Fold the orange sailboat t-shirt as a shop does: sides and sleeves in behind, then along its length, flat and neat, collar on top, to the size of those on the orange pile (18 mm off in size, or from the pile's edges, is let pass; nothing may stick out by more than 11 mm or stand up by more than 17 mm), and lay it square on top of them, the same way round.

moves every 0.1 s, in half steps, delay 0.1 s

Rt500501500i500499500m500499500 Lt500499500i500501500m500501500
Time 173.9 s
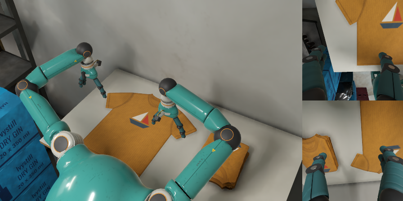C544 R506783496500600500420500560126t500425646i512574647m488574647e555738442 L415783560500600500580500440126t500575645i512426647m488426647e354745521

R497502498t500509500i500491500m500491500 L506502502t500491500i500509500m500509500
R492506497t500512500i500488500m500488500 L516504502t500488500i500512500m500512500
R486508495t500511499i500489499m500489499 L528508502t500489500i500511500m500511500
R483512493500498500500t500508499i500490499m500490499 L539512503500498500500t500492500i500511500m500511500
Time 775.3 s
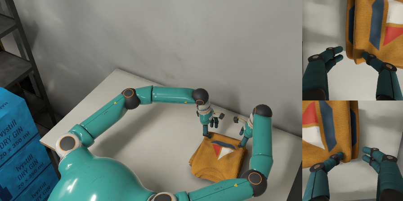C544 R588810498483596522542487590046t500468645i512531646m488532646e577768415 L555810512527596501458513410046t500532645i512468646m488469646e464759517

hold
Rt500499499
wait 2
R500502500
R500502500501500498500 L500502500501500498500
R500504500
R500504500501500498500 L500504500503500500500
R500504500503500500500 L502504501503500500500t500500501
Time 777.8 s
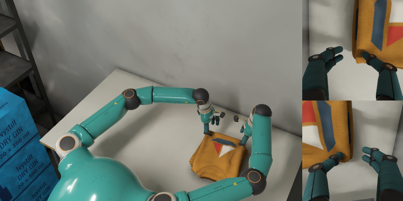C544 R590811502486595526541482589046t500468645i512531646m488532646e576768417 L557811516530595506458519411047t500532645i512468646m488469646e465759516

hold
hold
Rt500501500
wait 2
R500502503 L502502501501500498500t500499501
R502502504503500500500 L502502504
R503500507 L503502507
R503502507 L504500508
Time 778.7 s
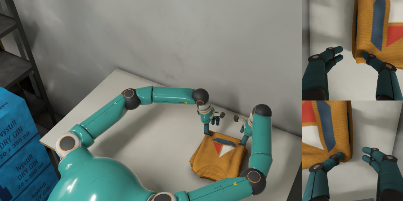C544 R590811502486595527541481589046t500469646i512531646m488532646e576768417 L557811516530595507458520411046t500532646i512468646m488469646e465759516

R503502507501500498500t500501500 L504502505503500500500
R505502506t500501500 L504502505
R505500506503500500500t500500499 L503500507t500499499
R504502508503500500500t500500499 L504502508501500498500
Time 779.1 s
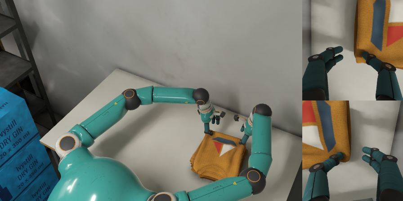C544 R591811504486595528541480589046t500468646i512531646m488532646e576768418 L558811517530595508459521411046t500532646i512468646m488469646e465759516

R503502507 L504502508
R503502507503500500500t500501500 L504500508503500500500
R503500507504500498500 L503500507
R503502507 L504500505503500500500
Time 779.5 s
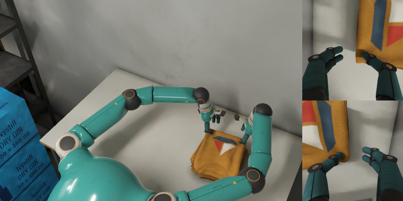C544 R592811505486595529541479589047t500467645i512531646m488532646e576769418 L558811519531595509459522411046t500532645i512468646m488469646e465759516

R503500507 L504500505
Rt500501500 L502500504
Rt500502501
R502502501
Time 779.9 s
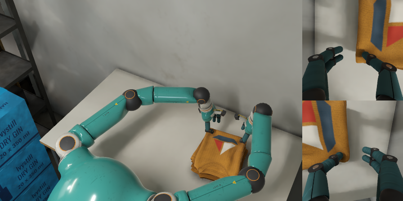C544 R592810506487595530541477588047t500467645i512531646m488532646e576769419 L559810520531595510459523412046t500532645i512468646m488469646e466759515

L502502501
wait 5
Rt500501499
hold
hold
R500496500 L502496501
R500490500 L500490500t500500501
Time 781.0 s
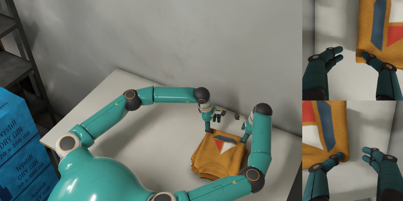C544 R592810506487595530541478588046t500468645i512531646m488532646e576769419 L559810520531595510459523412046t500532645i512468646m488469646e466759515

R500484500 L500482500
R500478500t500501500 L498476499
R500472497t500500501 L498472496
R496470495t500499500 L496472495t500500499
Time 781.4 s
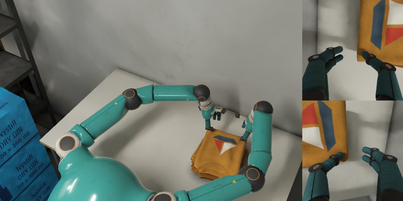C544 R592806506487594530541477588046t500469645i512531646m488532646e575767419 L559805520531594510459523412046t500532646i512468646m488469646e466757515

R496470492499502502500 L495470494497500500500
R495470489496502502500 L493470490496500502500
R494470481494500501500 L490472483495500504500
R491472474493500503500 L485474477493500503500
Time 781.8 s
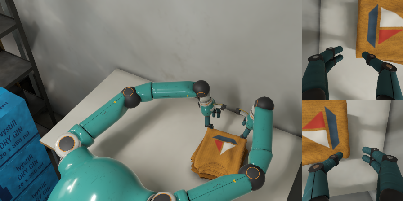C544 R591799503487595528542480589047t500468645i512531646m488532646e575764419 L557799517530595507459520411046t500532645i512468646m488469646e465754514

R493476468493500503500 L481474472493500503500
R491476467493500503500 L479476471493500503500
R490480466495500504500 L480480469493500503500
R491482464495500504500 L479482471493500503500
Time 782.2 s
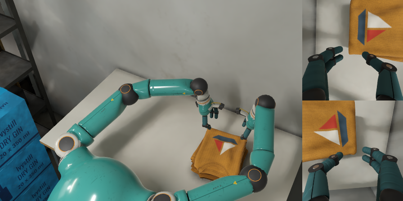C544 R589794497485596524542484589047t500468645i512531646m488532646e576762416 L553795512529596503458515410046t500532645i512468646m488469646e463751515

R491486464493500503500e503486475 L479484471493500503500
R489486467493500503500 L481486472495500504500
R490488469493500503500 L481488472495500504500
R489488467495500504500 L482488470493500503500
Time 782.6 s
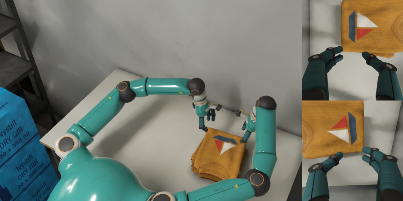C544 R587791489483596520543489590047t500468645i512531646m488532646e577759410 L549791505527596499458511410046t500532645i512468646m488469646e461749517

R490490466495500504500 L482490470493500503500
R490490466493500503500 L481490467495500504500
R488490465493500503500 L481492467495500504500e489486502
R488492465495500504500 L480492469494500501500
